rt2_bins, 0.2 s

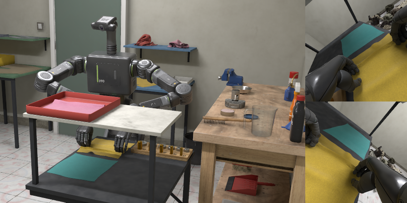R 425 6 14, 3 9 -100, 100 -7 2, 12, tips 16 36 123, 21 63 125, 4 62 123, -12 66 121, -27 68 110. L 442 190 15, 1 -10 -100, -99 14 -2, 17, tips 15 -33 123, 21 -65 125, 4 -64 124, -12 -67 122, -28 -69 109. Base. Camera 2230 745 767, -95 -20 -25, -22 98 3

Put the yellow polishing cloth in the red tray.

0 128 128 128 128 128 128 191 128 128 128 128 128 128 128 129 129 128 128 128 128 128 128 128 128 128 128 128 128 187 128 129 128 128 128 128 128 126 129 128 128 128 128 128 128 128 128 128
